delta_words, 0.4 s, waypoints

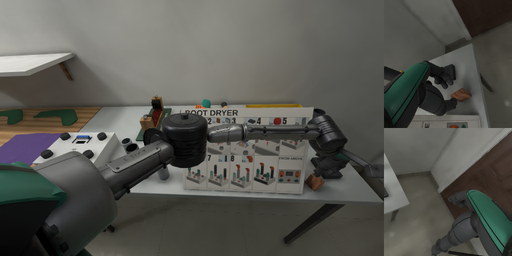R 529 180 72, -1 100 -1, 88 1 47, 96, tips 15 -12 123, 21 106 124, 4 106 125, -13 107 122, -28 104 102. L 402 445 275, 0 100 0, -95 0 -31, 28, tips 15 -25 124, 24 -68 126, 6 -68 125, -10 -41 66, -21 -39 59. Base. Head 27 33. Camera 538, -4 64 76, 100 6 0

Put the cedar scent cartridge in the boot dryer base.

R right 0 L down 39 near 1 tipaway 0 close 15t500493500i500510500m500509500r500500500l500500499 B500500500
